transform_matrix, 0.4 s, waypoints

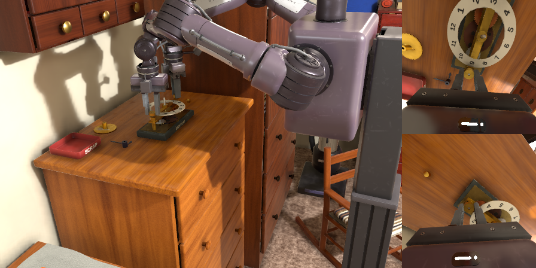R 597 -129 91, 0 0 -100, -74 67 0, 23. L 584 46 92, 0 0 -100, -96 -29 0, 23. Base. Camera -125 1020 574, 43 -79 -43, -89 -46 -4
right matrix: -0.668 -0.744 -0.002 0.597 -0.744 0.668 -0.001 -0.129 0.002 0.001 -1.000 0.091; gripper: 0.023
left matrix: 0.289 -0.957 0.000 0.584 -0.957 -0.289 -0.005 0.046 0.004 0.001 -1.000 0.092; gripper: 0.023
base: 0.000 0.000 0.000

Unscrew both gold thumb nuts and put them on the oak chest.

right matrix: 0.157 -0.988 -0.001 0.597 -0.988 -0.157 -0.001 -0.130 0.001 0.001 -1.000 0.093; gripper: 0.010
left matrix: 0.925 -0.379 -0.004 0.583 -0.379 -0.925 -0.001 0.048 -0.004 0.002 -1.000 0.093; gripper: 0.010
